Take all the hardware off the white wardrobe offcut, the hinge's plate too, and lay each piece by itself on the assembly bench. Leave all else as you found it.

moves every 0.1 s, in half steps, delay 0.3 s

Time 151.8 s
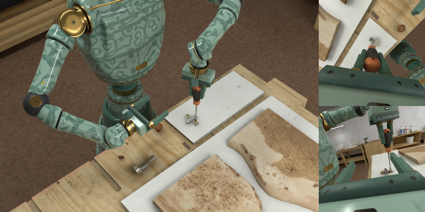C548 R493802530576489564565500424096e387780511 L529800537499600499416499554032e563737601

L498498501500600497500
L500498503502600499500
L501500502502596499500
L501506502502574499500
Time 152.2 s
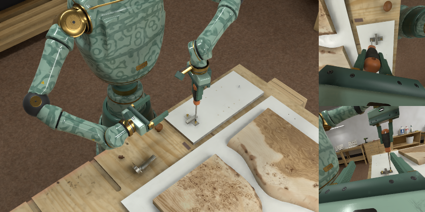C548 R493802530576489564565500424096e387780511 L528800538498600499476500597032e562733601

L500514503500540500500
L498510501500478500500
L499504498498424501500
L499504498500400503500e507524502
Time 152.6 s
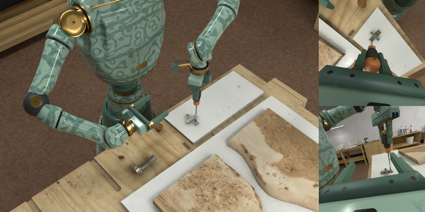C548 R493802530576489564565500424096e387780511 L528801538499600501537500593032e561731601

L500504500500396503500
L500504500497394502500
L500504500497394502500
L500504500498394501500
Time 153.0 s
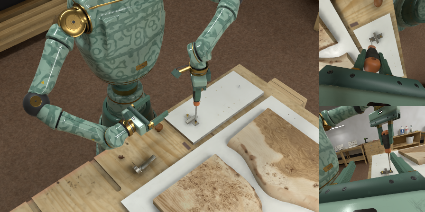C548 R493802530576489564565500424096e387780511 L528801538499600500484499599032e561733600

L500504497500394503500
L502504499500394503500
L500504500497396502500
L500504500498394501500
